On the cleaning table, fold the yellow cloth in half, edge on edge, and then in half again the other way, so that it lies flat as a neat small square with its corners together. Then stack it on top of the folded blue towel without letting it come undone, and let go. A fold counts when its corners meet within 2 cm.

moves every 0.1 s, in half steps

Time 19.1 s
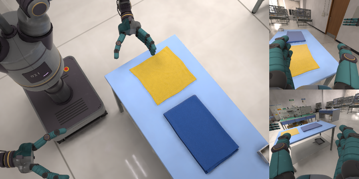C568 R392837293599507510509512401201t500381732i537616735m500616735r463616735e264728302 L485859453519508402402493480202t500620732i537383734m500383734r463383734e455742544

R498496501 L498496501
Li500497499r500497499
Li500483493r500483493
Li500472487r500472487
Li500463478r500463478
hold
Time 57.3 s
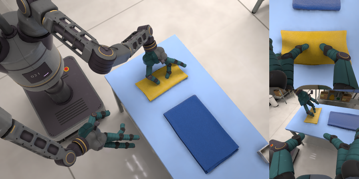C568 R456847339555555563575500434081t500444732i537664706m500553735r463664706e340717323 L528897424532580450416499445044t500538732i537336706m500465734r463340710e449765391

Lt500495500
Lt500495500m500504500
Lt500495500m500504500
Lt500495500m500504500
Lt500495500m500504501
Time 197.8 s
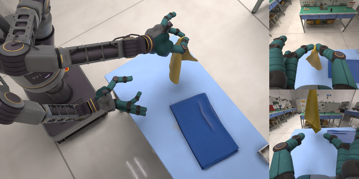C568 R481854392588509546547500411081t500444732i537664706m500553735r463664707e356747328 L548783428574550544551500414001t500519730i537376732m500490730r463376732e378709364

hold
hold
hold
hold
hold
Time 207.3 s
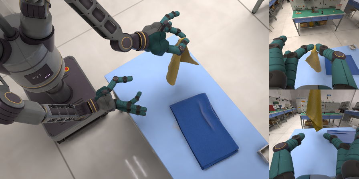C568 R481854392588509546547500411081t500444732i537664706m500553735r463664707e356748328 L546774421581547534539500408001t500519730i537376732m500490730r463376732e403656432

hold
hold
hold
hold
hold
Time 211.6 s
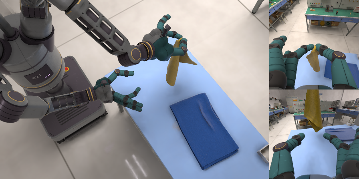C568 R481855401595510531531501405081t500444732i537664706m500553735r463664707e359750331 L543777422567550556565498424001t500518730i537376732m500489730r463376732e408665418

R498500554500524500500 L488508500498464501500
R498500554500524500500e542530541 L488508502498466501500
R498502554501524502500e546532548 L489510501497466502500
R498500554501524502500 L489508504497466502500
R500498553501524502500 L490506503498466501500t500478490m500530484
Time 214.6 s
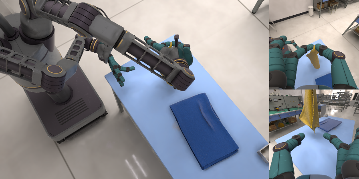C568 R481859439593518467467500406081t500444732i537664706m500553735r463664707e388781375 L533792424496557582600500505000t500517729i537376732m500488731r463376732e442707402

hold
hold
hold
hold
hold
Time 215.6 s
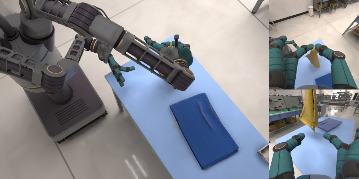C568 R481859439593518467467500406081t500444732i537664706m500553735r463664707e388781375 L533792424496557582600500505000t500517729i537376732m500488731r463376732e442707402

hold
hold
hold
hold
hold
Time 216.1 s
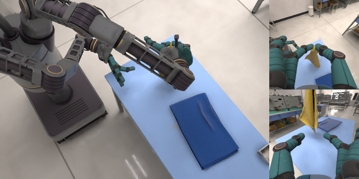C568 R481859439593518467467500406081t500444732i537664706m500553735r463664707e388781375 L533792424496557582600500505000t500517729i537376732m500488731r463376732e442707402

hold
hold
hold
hold
hold
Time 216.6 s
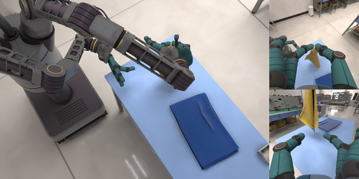C568 R481859439593518467467500406081t500444732i537664706m500553735r463664707e388781375 L533792424496557582600500505000t500517729i537376732m500488731r463376732e442707402

hold
hold
hold
hold
hold
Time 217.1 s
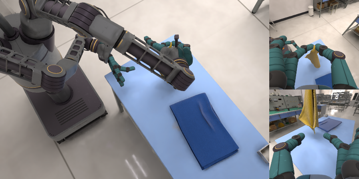C568 R481859439593518467467500406081t500444732i537664706m500553735r463664707e388781375 L533792424496557582600500505000t500517729i537376732m500488731r463376732e442707402

hold
hold
hold
hold
hold
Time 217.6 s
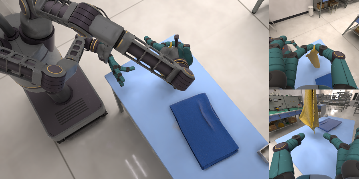C568 R481859439593518467467500406081t500444732i537664706m500553735r463664707e388781375 L533792424496557582600500505000t500517729i537376732m500488731r463376732e442707402

hold
hold
R512498498499502498500t500501500m500499500
R527502494501504497500t500503499i500499501m500495499r500499501
R539506492501504497500t500512498i500493506m500483497r500493506
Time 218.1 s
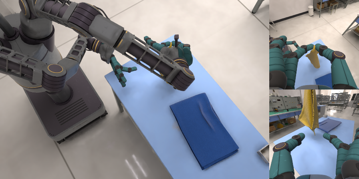C568 R486860438592517465465500406076t500446731i537664707m500550734r463664707e388782377 L533792424496557582600500505000t500517729i537376732m500488731r463376732e442706402

R542508490499504498500t500504500i500500501m500496500r500500499e506504519
R546506488499506498500t500504501m500497501r500502498e513494534
R546506488499506498500t500503501m500499502e516484539
R544504489499504498500r500502499e512490533
R541504488500504500500t500505500i500501499m500495500
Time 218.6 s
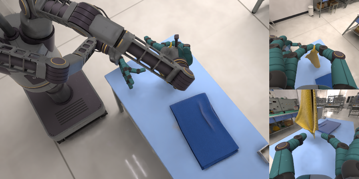C568 R499863434591513460460500409060t500453732i537663707m500542735r463665706e391781385 L533792424496557582600500505000t500517729i537376732m500488731r463376732e442706402

R537500488t500505500m500495500
R532498487t500505500m500494500
R527498487t500505500m500495500
R526496485500500500500t500507500m500495500
R525496488t500505500m500495500
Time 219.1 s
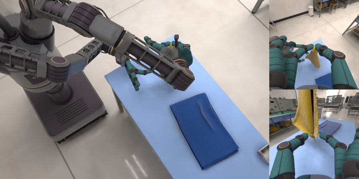C568 R508863431590513458458500409045t500461732i537664707m500534735r463664707e391782387 L533792424496557582600500505000t500517729i537376732m500488731r463376732e442706402

R522496490t500504500m500496500
R512496493t500504500m500497500
Rt500505499i500497502m500492498r500498501
Rt500501500i500500499m500499500r500499500
Rt500503500i500500501m500495499
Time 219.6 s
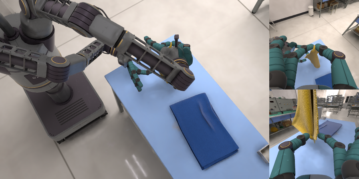C568 R511863430590513459458500409033t500466731i537662708m500528734r463662708e391781387 L533792424496557582600500505000t500517729i537376732m500488731r463376732e442706402

Rt500510497i500496504m500485495r500495505
Rt500504501i500501500m500496501r500502499
Rt500503501m500499502
Rt500501502m500502503
Rt500504501m500497501r500501499
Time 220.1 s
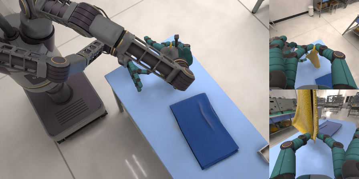C568 R511863430590513459459500409022t500472732i537664707m500522735r463664707e391781387 L533792424496557582600500505000t500517729i537376732m500488731r463376732e442706402

Rt500505500m500495500
Rt500505500m500495500
Rt500506500m500494500
Rt500505500m500495500
Rt500505500m500494500
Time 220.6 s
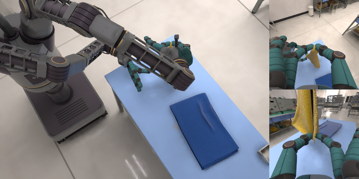C568 R511863430590513459459500409006t500479732i537664707m500514735r463664707e391781387 L533792424496557582600500505000t500517729i537376732m500488731r463376732e442706402

Rt500505500m500494500
Rt500505500m500494500
Rt500506500m500494500
Rt500507499m500493499
Rt500511495i500498501m500485493r500498502
Rt500521490i500494505m500469484r500494505
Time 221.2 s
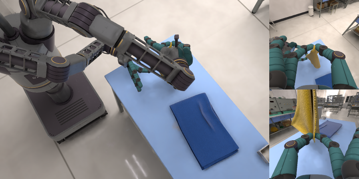C568 R511863430590513459459500409001t500482734i537663708m500511736r463664707e391781387 L533792424496557582600500505000t500517729i537376732m500488731r463376732e442706402

Rt500531484i500490508m500456474r500490509
Rt500530485i500490508r500490508
Ri500490508r500490508
Ri500490507r500490508
Ri500489507r500489507
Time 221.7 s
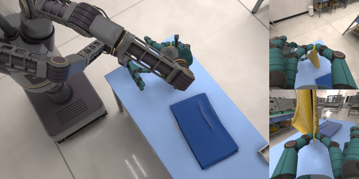C568 R511863430590513459459500409000t500482733i537651718m500510735r463651718e391781387 L533792424496557582600500505000t500517729i537376732m500488731r463376732e442706402

Ri500489507r500491506
Ri500489507r500493504
Ri500489506r500491505
Ri500490505
Ri500493504r500493504
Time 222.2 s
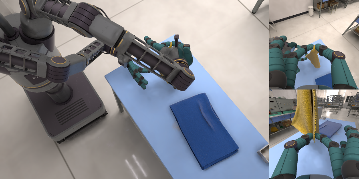C568 R511863430590513459459500409000t500482733i537633728m500510735r463636727e391781387 L533792424496557582600500505000t500517729i537376732m500488731r463376732e442706402

Ri500493503r500494503
Rr500495502
hold
Ri500499500r500496501
Rr500496502
hold
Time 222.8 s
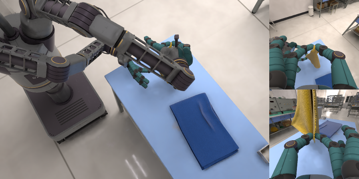C568 R511863430590513459459500409000t500482733i537624732m500510735r463626731e391781387 L533792424496557582600500505000t500517729i537376732m500488731r463376732e442706402

Rr500498501
hold
hold
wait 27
R492492493499496503500 L498494501500504500500
R485488486500494504500 L501496502500508500500
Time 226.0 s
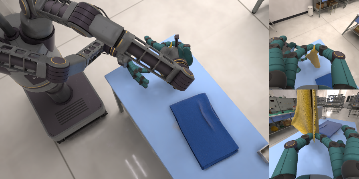C568 R510863429591515460460499408000t500482733i537624732m500510735r463624733e391781386 L534792424497557582600500503000t500517729i537376732m500488731r463376732e441706402

R478484478500490507500 L503496501497510499500
R475482473499488507500 L505496501497512499500
R472474467499486510500 L506494503497514499500
R471472466500484512500 L508496502497518502500
R471466461500482512500 L510498501497520502500
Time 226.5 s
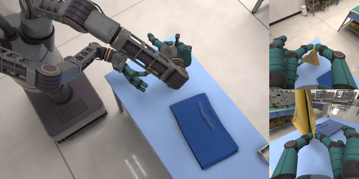C568 R503858422593522472472496404000t500482733i537624732m500510735r463624732e387768370 L537792424508559581599502490000t500517729i537376732m500488731r463376732e438700403

R469462458498482513500 L511500503496522500500
R470458455497480515500 L511502503496522500500
R470456455498478517500 L514502504494524501500
R472452451498476517500 L515504503494526501500e485474511
R475450452498476517500 L515506505494526501500
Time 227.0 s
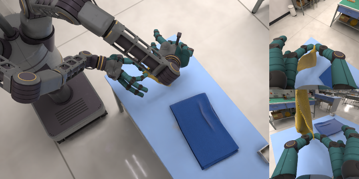C568 R496848410593535491493492401000t500482733i537624732m500510735r463624732e374745349 L542795425524561575595502468000t500517730i537376732m500488731r463376732e433691407

R478448453499476519500 L516510504494526501500
R479446455499474519500 L517514506494528501500
R484446456499474519500 L517518506495528503500
R487446457499474519500 L516520504494528501500
R493446460498474517500m500457476 L516524504494526501500
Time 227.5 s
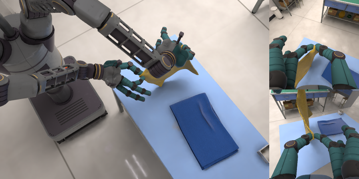C568 R493836399586549511517492402000t500482733i537624732m500510735r463624732e355720337 L549801426541564565584502445000t500517730i537376732m500489731r463376732e430683412

R496448461498474517500 L515526505494526501500
R501450465498476517500 L515528505495526503500
R505452469498476517500 L515528505494526501500t500478490
R510454473497478515500 L515528505494524501500
R511456475499480514500 L512528505494522501500
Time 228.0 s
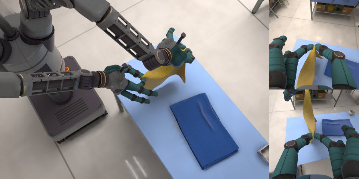C568 R494825392574561528539496408000t500482733i537624732m500510735r463624732e345704337 L554810426553567552569501428000t500517730i537376732m500489731r463376732e430680417

R511460480498482513500 L512524505497520502500e505500504
R512462481497484511500 L510522506497520502500e505504501
R514468488498486508500 L509520504497518502500
R513474490498488508500 L507518505496514500500
R511478491499492505500 L505512504496510500500
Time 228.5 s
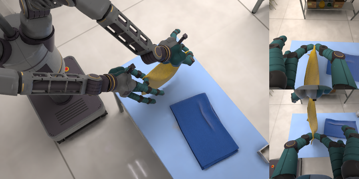C568 R498818388563568538552499415000t500482733i537624732m500510735r463624732e347700341 L558817427560569541557500418000t500517730i537376732m500489731r463376732e430679418

R509480495499494503500 L502508503498508501500
R502488499 L498502501
L496498500500502500500
hold
R498494501
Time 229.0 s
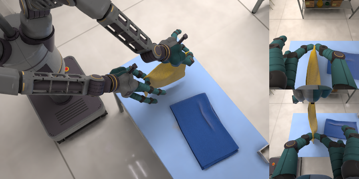C568 R499816388561569539554500416000t500482733i537624732m500510735r463624732e348700342 L559818427560569539554500416000t500517730i537376732m500489731r463376732e430679419

R498494501500500500500
L498496501
hold
hold
hold
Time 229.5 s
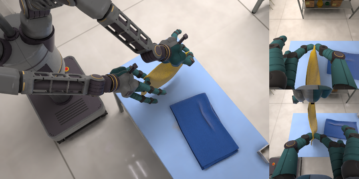C568 R499816388561569539554500416000t500482733i537624732m500510735r463624732e348700342 L559818427560569539554500416000t500517730i537376732m500489731r463376732e431679419

hold
hold
hold
hold
hold
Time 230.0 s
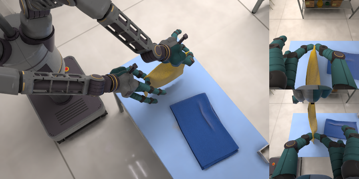C568 R499816388561569539554500416000t500482733i537624732m500510735r463624732e348700342 L559818427560569539554500416000t500517730i537376732m500489731r463376732e431679419

hold
hold
hold
hold
hold
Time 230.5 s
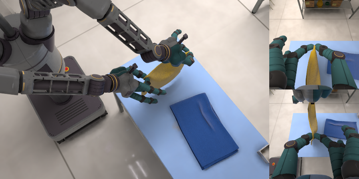C568 R499816388561569539554500416000t500482733i537624732m500510735r463624732e348700342 L559818427560569539554500416000t500517730i537376732m500489731r463376732e431679419

hold
hold
hold
hold
hold
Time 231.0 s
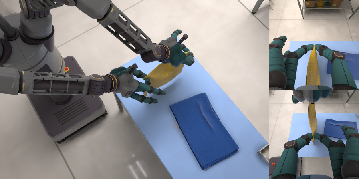C568 R499816388561569539554500416000t500482733i537624732m500510735r463624732e348700342 L559818427560569539554500416000t500517730i537376732m500489731r463376732e431679419

hold
hold
hold
hold
hold
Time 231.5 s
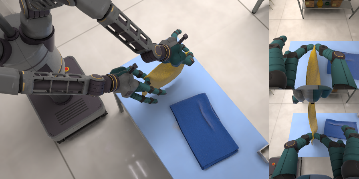C568 R499816388561569539554500416000t500482733i537624732m500510735r463624732e348700342 L559818427560569539554500416000t500517730i537376732m500489731r463376732e431679419

hold
hold
hold
hold
hold
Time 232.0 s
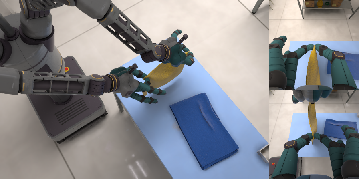C568 R499816388561569539554500416000t500482733i537624732m500509735r463624732e348700342 L559818427560569539554500416000t500517730i537376732m500489731r463376732e431679419

hold
hold
hold
hold
hold
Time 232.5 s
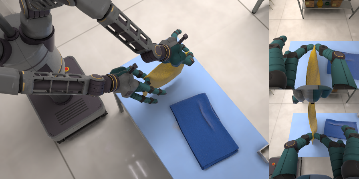C568 R499816388561569539554500416000t500482733i537624732m500509735r463624732e348700342 L559818427560569539554500416000t500517730i537376732m500489731r463376732e431679419

hold
hold
hold
hold
Le517504518
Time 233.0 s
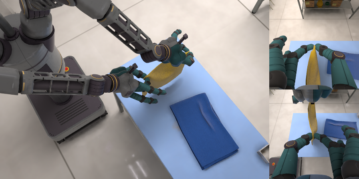C568 R499816388561569539554500416000t500482733i537624732m500509735r463624732e348700342 L559818427560569540554500416000t500517730i537376732m500489731r463376732e431679419

Le526502533
Le527502535
Le525504532
Le523506533
R498496497 L499496498e524508530
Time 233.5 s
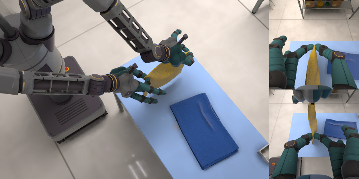C568 R499816388561569539554500416000t500482733i537624732m500509735r463624732e348700342 L559818427560569540555501416000t500517730i537376732m500489731r463376732e436678428

R505498485499500503500 L506496487498502501500e525514520
R515498470 L516498475497502502500
R523500459499500503500 L524502461498500504500
R527502450498500501500 L529502454498500504500
R524510454498500501500 L529506454
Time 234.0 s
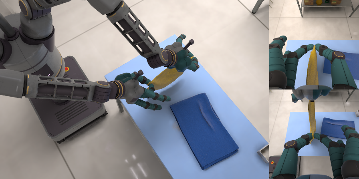C568 R505818378559571538554500416000t500482733i537624732m500509735r463624732e351704342 L565819418558571539555501416000t500517730i537376732m500489731r463376732e441683429

R518520467497500502500 L523516464497502499500
R508532486 L512530484497502499500
R496542505 L498540501
R482548522496502498500 L487544517
R473550534495502499500 L476546527500502500500
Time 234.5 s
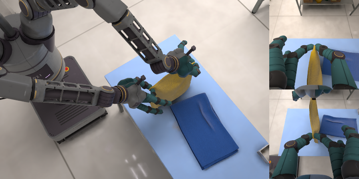C568 R506829378558572537554499416000t500482733i537624732m500509735r463624732e355711342 L567830416558572538555501416000t500517730i537376732m500489731r463376732e445690425

R468554546493502499500 L470550540500502504500
R465560555493502500500 L465558552501500506500
R463564560493500500500 L464562558501500506500
R462566559493500500500 L464562553501500506500
R461564557491500500500 L461560552501500506500
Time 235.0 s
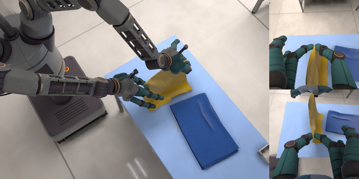C568 R498845390560574532553493416000t500482733i537624732m500509735r463624732e358711345 L559846428555574539554504416000t500517730i537376732m500489731r463376732e448694425

R459564558492500502500 L462560554501500506500e517530490
R460566560492500502500 L461562557502500508500e518532487
R462566559492500502500 L463562556502500508500
R464566558492500502500 L462560554501500506500
R463564560494500501500 L461560557501498506500
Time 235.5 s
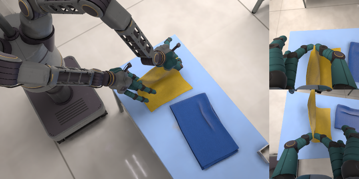C568 R487866407559576526553487416000t500482733i537624732m500509735r463624732e367713354 L549865444550577540554509416000t500517730i537376732m500489731r463376732e451700422

R460562560494500501500 L460556555501498506500
R461556557494500501500 L460554555
R464550553496500500500 L464544550502500503500
R468542548496500500500 L466538545
R472536544 L470532540501500502500
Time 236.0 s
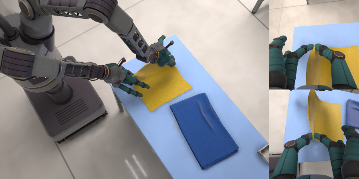C568 R478880421560577522553483417000t500482733i537624732m500509735r463624732e376719364 L540879457548578541554511416000t500517730i537376732m500489731r463376732e455708420

R471534542 L469532543
R471534542 L471530542501500502500
R471532542498498501500 L469528543
R470530545e523524533 L468526541499500503500
R470528545e523522535 L469526543
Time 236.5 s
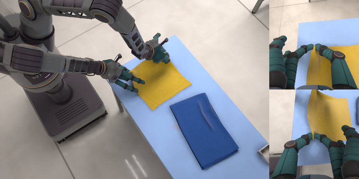C568 R472889431560577522553482417000t500482733i537624732m500509735r463624732e381724371 L534887467547578541554512416000t500517730i537376732m500489731r463376732e459713424

R470530545e522528531 L469526543
R473528541 L471526542
R476522534 L474520535
R481514527t500529486i500501500m500459477r500502499 L480514525t500479490i500498499m500530484r500499499
R487506517t500518491i500514493m500475486r500514493 L487504517t500488495i500486493m500518492r500486493
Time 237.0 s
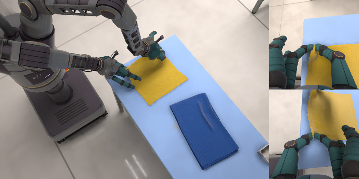C568 R465897440559577521553482417000t500482733i537625732m500509735r463624732e386730377 L528894477547578541553512416000t500517730i537376732m500489731r463376732e465718431

R492500509t500508496i500522488m500492495r500531482 L490498510t500501500i500473485m500501500r500469482
R493494508t500496499i500533479m500509499r500529482 L492494509t500513502i500476486m500484503r500471482
R492494509t500500499i500525483m500504499r500524482 L492492509t500508502i500476483m500488503r500479485
R493492511t500494500i500517487m500509500r500514489 L490492510t500512502i500483487m500484503r500486489
R491490512t500497500m500505501 L490490510t500504501i500488490m500495501
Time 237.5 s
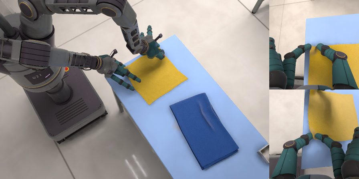C568 R464896443559577522553482417010t500480732i537662709m500518734r463663708e386730379 L526894480547578541554512416026t500528732i537338709m500473735r463338708e465717433

R491488512t500492500m500509500 L493488511t500508500m500493500
R490484510t500497500m500503500 L493482511t500503500m500498500
R492478509t500492500i500501499m500507500 L491476512t500507500i500495495m500493500
R493470508t500489500m500511500 L492470509t500511500i500494494m500489500
R494464506t500484500m500516500 L496464505t500516500m500485500
